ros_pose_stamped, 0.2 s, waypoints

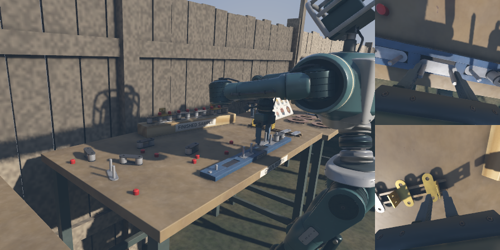R 567 -412 78, -1 -1 -100, 100 -1 -1, 25. L 315 -13 64, -1 -1 -100, -2 -100 1, 72. Base. Camera -195 1091 417, 64 -73 -25, -75 -66 3
right_pose: {position: {x: 0.5670, y: -0.4120, z: 0.0782}, orientation: {x: 0.711, y: 0.703, z: -0.004, w: 0.000}}
right_gripper: {position: 0.0246}
left_pose: {position: {x: 0.3154, y: -0.0126, z: 0.0640}, orientation: {x: 1.000, y: -0.008, z: -0.003, w: 0.007}}
left_gripper: {position: 0.0723}
base: {forward: 0.0000, left: 0.0000, turn_left: 0.000}

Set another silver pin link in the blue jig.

right_pose: {position: {x: 0.5662, y: -0.4125, z: 0.0785}, orientation: {x: 0.710, y: 0.704, z: -0.008, w: -0.001}}
left_pose: {position: {x: 0.3177, y: -0.0122, z: 0.0560}, orientation: {x: 1.000, y: -0.007, z: -0.003, w: 0.006}}
left_gripper: {position: 0.0625}
base: {forward: -0.0005, left: -0.0003, turn_left: 0.000}
